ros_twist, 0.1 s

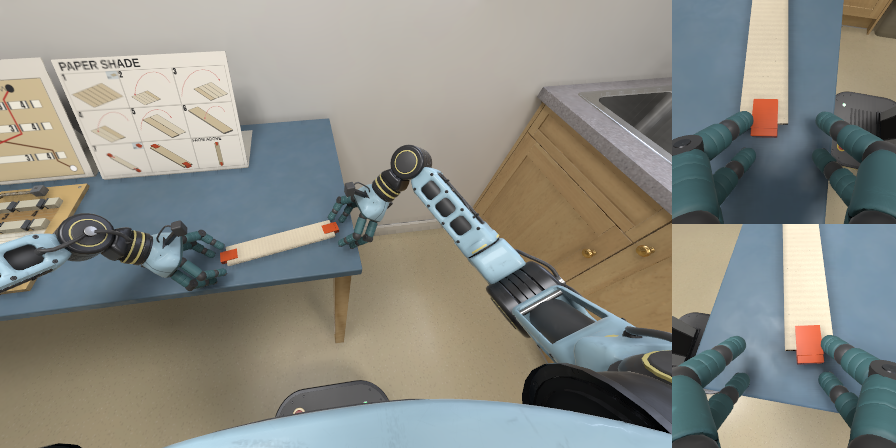R 482 -75 888, -11 63 -77, 98 17 0, 62, tips 19 -40 131, 19 39 131, -19 40 131, -19 -40 131. L 432 222 888, 12 -63 -77, -98 -19 0, 52, tips 19 34 131, 19 -34 131, -19 -34 131, -19 34 131. Base. Camera 126 -9 1408, 58 -8 -81, -13 -99 0

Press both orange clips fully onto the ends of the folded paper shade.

right_twist: {linear: {x: -0.026, y: 0.026, z: -0.003}, angular: {x: 0.00, y: 0.00, z: 0.00}}
right_gripper: {position: 0.063}
right_thumb: {thumb_x: 0.000, thumb_y: 0.000, thumb_z: 0.000}
right_index: {index_x: 0.000, index_y: 0.000, index_z: 0.000}
right_middle: {middle_x: 0.000, middle_y: 0.000, middle_z: 0.000}
right_ring: {ring_x: 0.000, ring_y: 0.000, ring_z: 0.000}
left_twist: {linear: {x: -0.013, y: -0.035, z: 0.001}, angular: {x: 0.00, y: 0.00, z: 0.00}}
left_gripper: {position: 0.052}
left_thumb: {thumb_x: 0.000, thumb_y: 0.000, thumb_z: 0.000}
left_index: {index_x: 0.000, index_y: 0.000, index_z: 0.000}
left_middle: {middle_x: 0.000, middle_y: 0.000, middle_z: 0.000}
left_ring: {ring_x: 0.000, ring_y: 0.000, ring_z: 0.000}
cmd_vel: {linear: {x: 0.000, y: 0.000}, angular: {z: 0.00}}
